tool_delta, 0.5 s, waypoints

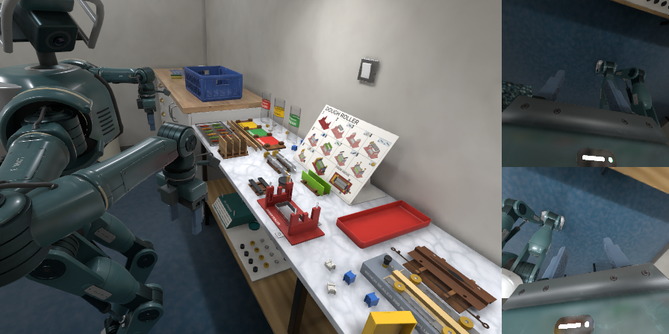R -136 418 492, 0 100 1, 82 1 -57, 66. L -420 418 1128, 0 100 0, 41 0 -91, 74. Base. Camera 597, 2 48 88, 100 -4 0

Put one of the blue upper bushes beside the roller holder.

R500499500500499500500 L500500500500500500500 B515587406
